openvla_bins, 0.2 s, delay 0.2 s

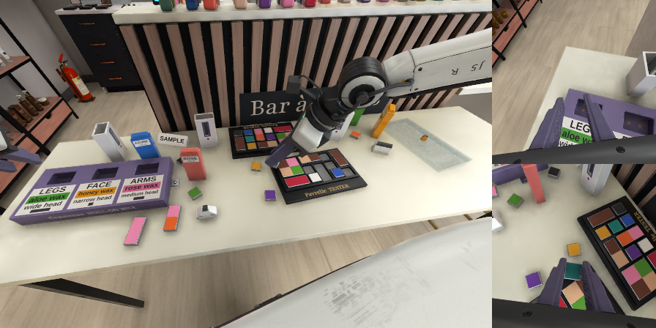R 75 -18 502, -42 43 80, 46 -66 59, 28. L -514 -3 423, -33 14 93, 85 -39 36, 35. Base. Camera 430, 0 -67 -75

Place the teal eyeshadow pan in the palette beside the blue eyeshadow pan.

152 126 130 128 147 149 48 128 128 128 128 128 128 70 128 128 128
